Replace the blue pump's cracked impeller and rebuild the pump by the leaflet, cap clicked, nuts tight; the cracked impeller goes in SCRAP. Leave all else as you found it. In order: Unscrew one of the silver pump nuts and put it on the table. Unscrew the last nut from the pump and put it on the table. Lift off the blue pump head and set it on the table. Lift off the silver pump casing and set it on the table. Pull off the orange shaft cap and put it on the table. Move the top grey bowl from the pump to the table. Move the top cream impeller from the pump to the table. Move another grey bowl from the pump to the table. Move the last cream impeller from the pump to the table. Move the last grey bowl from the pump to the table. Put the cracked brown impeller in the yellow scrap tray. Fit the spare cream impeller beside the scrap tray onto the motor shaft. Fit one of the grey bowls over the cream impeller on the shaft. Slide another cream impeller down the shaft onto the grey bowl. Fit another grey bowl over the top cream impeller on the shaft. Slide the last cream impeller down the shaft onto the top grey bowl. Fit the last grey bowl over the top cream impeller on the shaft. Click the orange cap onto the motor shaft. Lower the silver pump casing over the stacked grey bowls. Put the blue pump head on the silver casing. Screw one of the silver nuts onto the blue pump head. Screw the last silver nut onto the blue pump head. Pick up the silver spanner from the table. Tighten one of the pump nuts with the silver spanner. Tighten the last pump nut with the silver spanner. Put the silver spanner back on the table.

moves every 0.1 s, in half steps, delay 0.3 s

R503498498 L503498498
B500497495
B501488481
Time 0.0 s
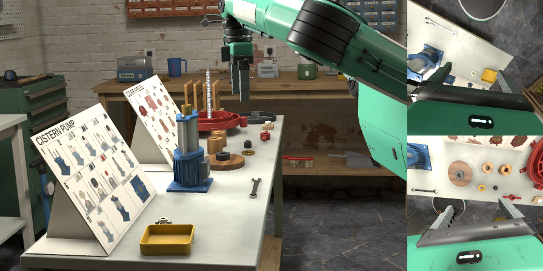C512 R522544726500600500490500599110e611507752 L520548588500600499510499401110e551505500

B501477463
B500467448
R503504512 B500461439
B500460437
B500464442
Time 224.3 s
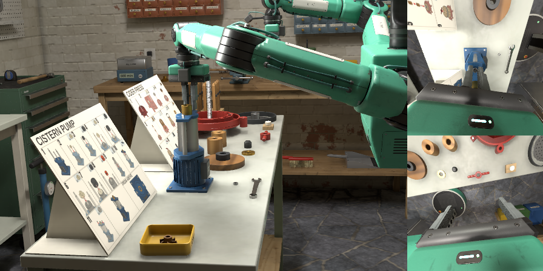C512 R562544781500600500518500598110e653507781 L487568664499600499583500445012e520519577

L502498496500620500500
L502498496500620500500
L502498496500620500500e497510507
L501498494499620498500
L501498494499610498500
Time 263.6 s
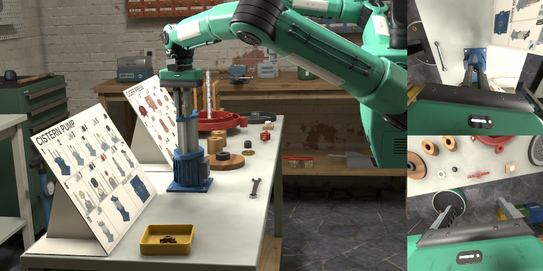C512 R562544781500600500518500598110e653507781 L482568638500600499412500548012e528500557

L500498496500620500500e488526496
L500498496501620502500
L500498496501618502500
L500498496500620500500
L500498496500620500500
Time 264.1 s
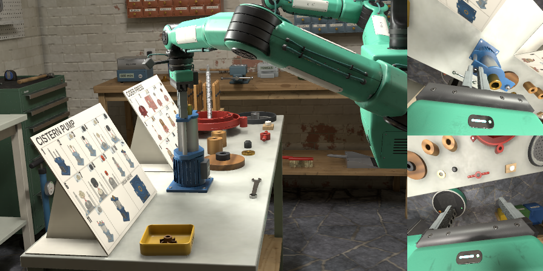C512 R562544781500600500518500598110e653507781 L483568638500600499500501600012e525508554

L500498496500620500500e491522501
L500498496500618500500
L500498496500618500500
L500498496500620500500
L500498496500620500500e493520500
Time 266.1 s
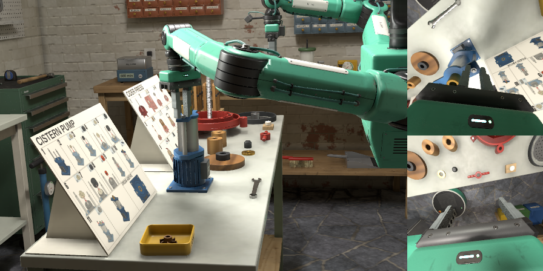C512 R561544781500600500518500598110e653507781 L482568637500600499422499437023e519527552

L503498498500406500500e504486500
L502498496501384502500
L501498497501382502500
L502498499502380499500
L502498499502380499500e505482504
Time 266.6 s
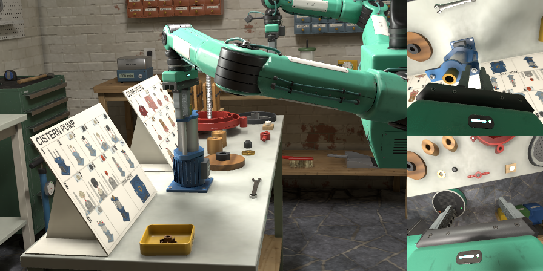C512 R562544781500600500518500598110e653507781 L482568638499600499467499406023e519525552

L502498496500380500500
L503498498500382500500
L503498498501380502500
L502498499501380502500
L501498497500382500500e506480506
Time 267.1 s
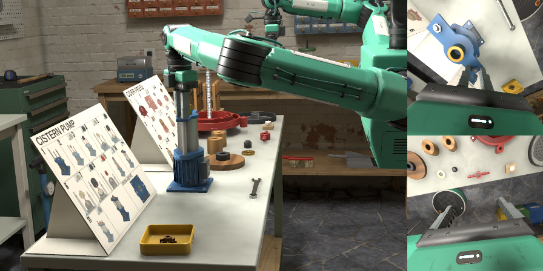C512 R562544781500600500518500598110e653507781 L482568638500600499568499427023e520520552

L501498497500380500500
L503498498500380500500
L503498498501380502500
L503498498501382502500e508478505
L501498497500380500500
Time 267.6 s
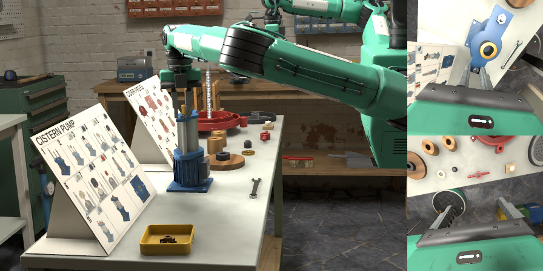C512 R562544781500600500518500598110e653507781 L482568638500600499596500528023e522516553

L501496497500380500500
L502498499501380502500e510476508
L503498498501380502500
L502498496500380500500
L502498496502380499500
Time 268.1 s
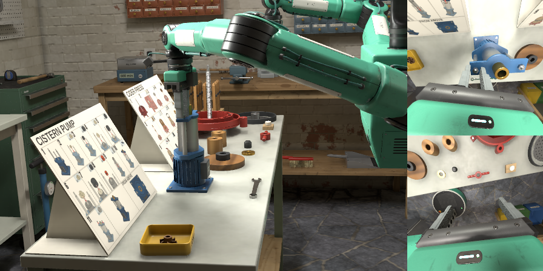C512 R562544781500600500518500598110e653507781 L482568638500600499520501598023e524509554

L502498499500380500500e512472516
L502498499500380500500
L502498499500388500477
L503498498500430500500
L501498497501472502500
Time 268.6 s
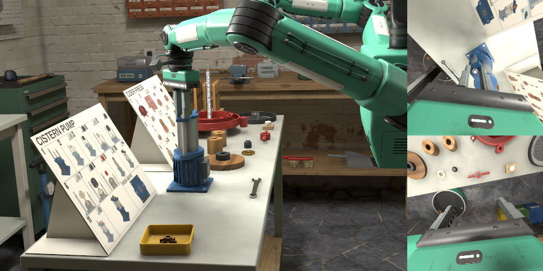C512 R562544781500600500518500598110e653507781 L482568638500600499422500563023e528502556

L501498497
hold
hold
hold
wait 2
L500498496
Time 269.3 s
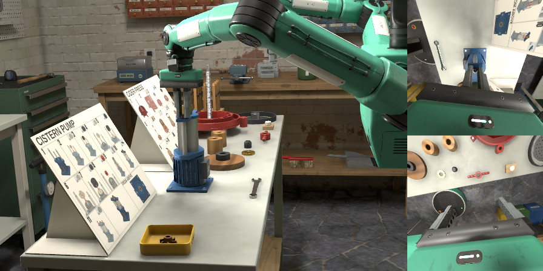C512 R562544781500600500518500598110e653507781 L482568638500600500407500536012e529500557

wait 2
L500498496500548500500
L500498496500596500500
L500498496500620500500e485528495
L500498496500620500500
L500498496501620502500
L500498496500620500500
L499498494500622500500
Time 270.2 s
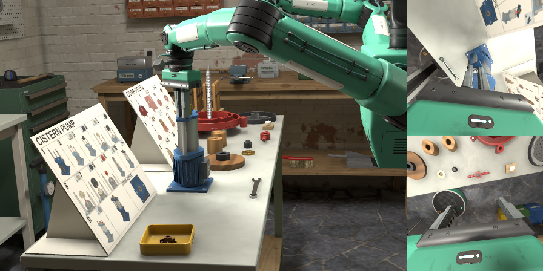C512 R562544781500600500518500598110e653507781 L482568638500600499449501586012e526505555

L499498494500620500500e490524499
L499498494501620502500
L499498494501620502500
L499498494500620500500
L499498494500622500500
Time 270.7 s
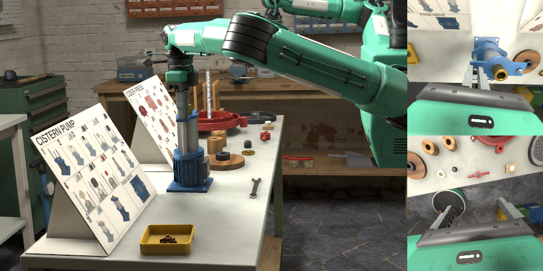C512 R562544781500600500518500598110e653507781 L483568638500600499552501586012e523512553

L499498494500622500500e492520503
L499498494500620500500
L499498494500620500500
L499498494500620500500
L499498494500620500500e495516503
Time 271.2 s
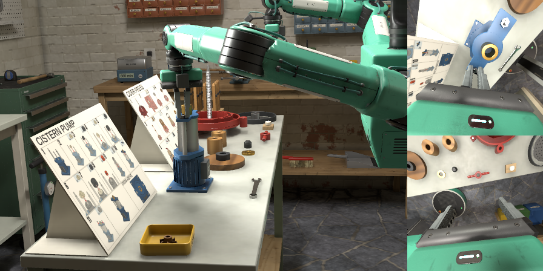C512 R562544781500600500518500598110e653507781 L483568638500600500600500493012e521518553

L497498492500620500500
L497498492501620502500
L497498492501620502500
L497498492498620501500
L497498492498620501500e498508504
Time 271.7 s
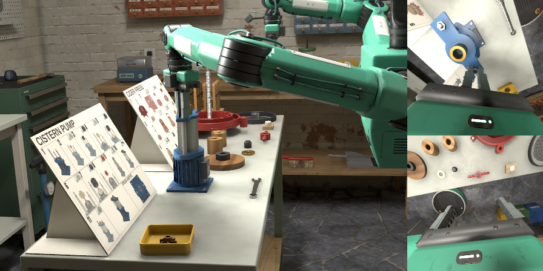C512 R562544781500600500518500598110e653507781 L483568638500600500540500408012e520523552

L497498492498620501500
L497498492500612500511
L497498492501572502500
hold
L503498498498504501500
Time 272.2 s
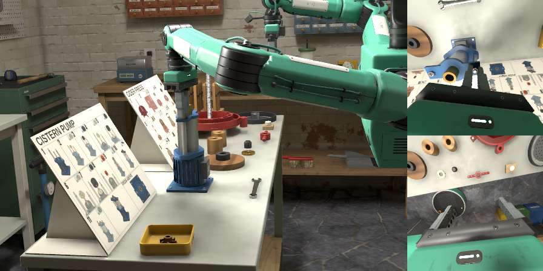C512 R562544781500600500518500598110e653507781 L483568638500600500438500422014e519527552

L503498498498492501500
L502498499500452500500
L501498497500408500500
L502498496500386500500e503484505
L503498498500380500500
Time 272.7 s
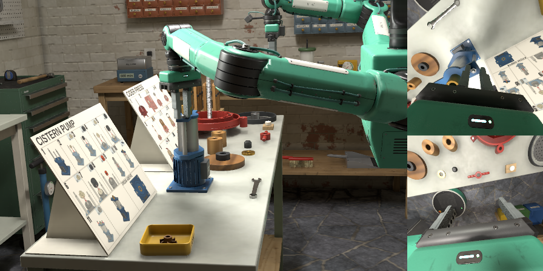C512 R562544781500600500518500598110e653507781 L482568637500600500426499432023e519527552

L503498498500380500500
L502498499501380502500
L502498499501380502500e504484502
L503498498502380499500
L502498496502380499500
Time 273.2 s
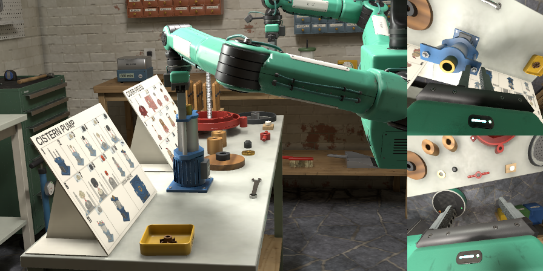C512 R562544781500600500518500598110e653507781 L482568637500600499521499402023e520523552

L501498497500380500500e507482503
L502498499500382500500
L502498499501380502500
L503498498501382502500
L502498496500382500500e507478507
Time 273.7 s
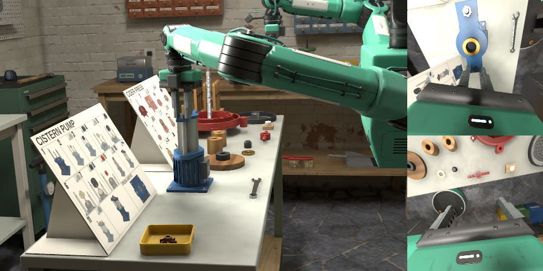C512 R562544781500600500518500598110e653507781 L482568637500600499596500474023e521518553

L502498496500380500500
L502498499500380500500
L502498499500380500500
L502498499500380500500e509474511
L502498496501380502500
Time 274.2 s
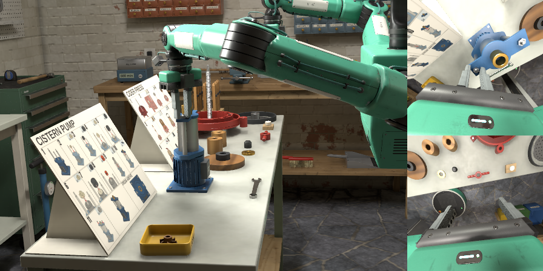C512 R562544781500600500518500598110e653507781 L482568637500600499568501573023e523513553

L502496496501380502500
L503498498500382500500
L502498499500382500500
L502498499500382500500e512472516
L502498499500388500477
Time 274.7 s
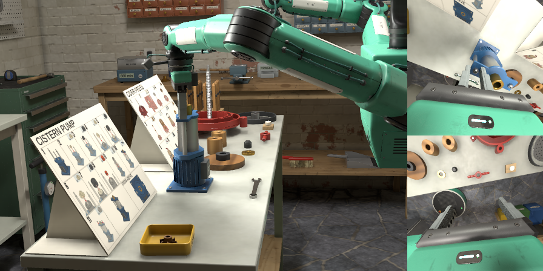C512 R562544781500600500518500598110e653507781 L482568637499600500466500594023e526506555

L502496496500428500500
hold
L501498497
L501498497500508500500
L501498497500546500500
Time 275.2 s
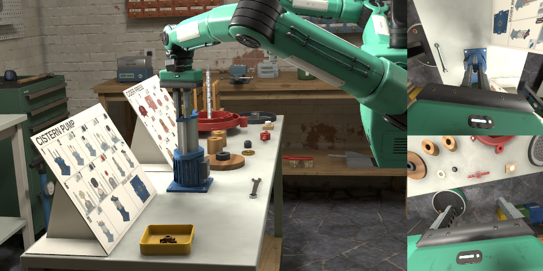C512 R562544781500600500518500598110e653507781 L482568637500600499407500536013e528501557

L501498497500590500500
L501498497500612500500
L501498497502616499500e487528494
L501498497502616499500
L501498494501618502500
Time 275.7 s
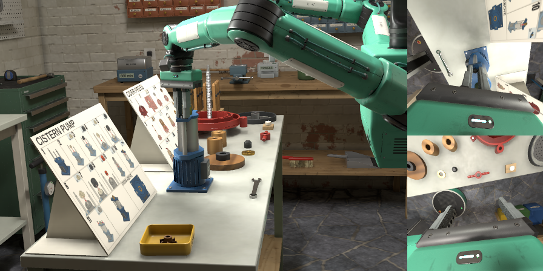C512 R562544781500600500518500598110e653507781 L482568638500600499430501572013e526505555

L501498494501618502500
L501498494500618500500
L501498494500616500500e491522501
L501498494500616500500
L500498493500616500500
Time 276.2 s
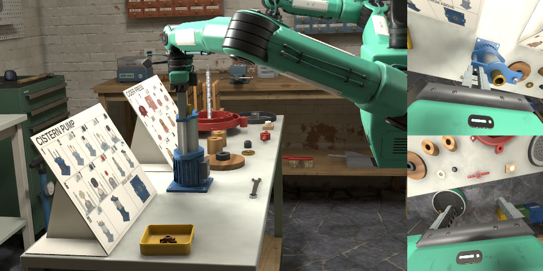C512 R562544781500600500518500598110e654507781 L482568638500600499529501596013e523512553

L500498493500616500500
L500498493500616500500
L499498494500618500500e495514503
L499498494498616501500
L499498494499616503500
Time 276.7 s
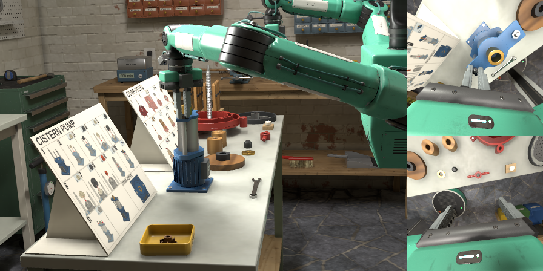C512 R562544781500600500518500598110e653507781 L483568638500600500598500521012e521518552

L499498494500616500500
L499498494500616500500
L499498494500618500500
L499498494499616503500e496510505
L499498494499614503500
